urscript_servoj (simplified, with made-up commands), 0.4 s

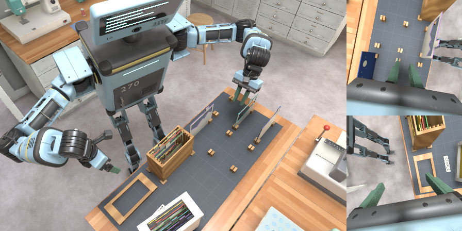R joints 85 64 -43 114 -73 106 -53, 398 -299 195, -9 32 -94, 97 26 -1, 110. L joints 110 69 -75 111 -74 87 -33, 447 306 194, 9 -32 -94, -97 -24 -1, 24. Torso joints 463. Base. Camera 897 -333 1004, -52 34 -78, 55 83 0
right: servoj([1.4795, 1.1091, -0.7513, 1.9825, -1.2669, 1.8519, -0.9205])
right: rq_move(0)
left: servoj([1.9125, 1.2056, -1.3055, 1.9384, -1.2945, 1.5259, -0.5702])
left: rq_move(198)
set_torso([0.463])
set_base([0.000, 0.000, 0.0000])

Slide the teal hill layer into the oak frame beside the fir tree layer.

right: servoj([1.4798, 1.1093, -0.7514, 1.9819, -1.2672, 1.8525, -0.9213])
left: servoj([1.8800, 1.3146, -1.2737, 1.8107, -1.2750, 1.5906, -0.7981])
left: rq_move(195)
